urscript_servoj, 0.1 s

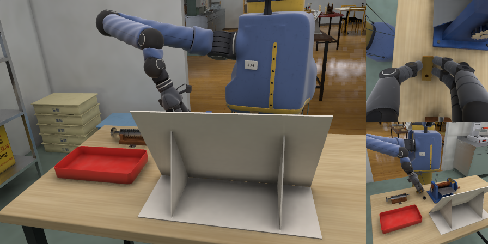R joints 116 50 -111 117 -59 28 151, 666 -153 36, -8 41 -91, 98 21 0, 20, tips 0 -21 176, 15 22 178, -15 22 178. Torso joints 449. Camera 1589 312 492, -82 -43 -38, -44 89 -7
servoj([2.0300, 0.8678, -1.9430, 2.0438, -1.0354, 0.4806, 2.6437])
rq_move(221)
set_thumb([0.000, -0.021, 0.176])
set_index([0.015, 0.022, 0.178])
set_middle([-0.015, 0.022, 0.178])
set_torso([0.449])

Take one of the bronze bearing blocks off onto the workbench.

servoj([2.0271, 0.8688, -1.9432, 2.0461, -1.0349, 0.4751, 2.6434])
rq_move(246)
set_thumb([0.000, -0.002, 0.168])
set_index([0.015, 0.005, 0.172])
set_middle([-0.015, 0.006, 0.173])
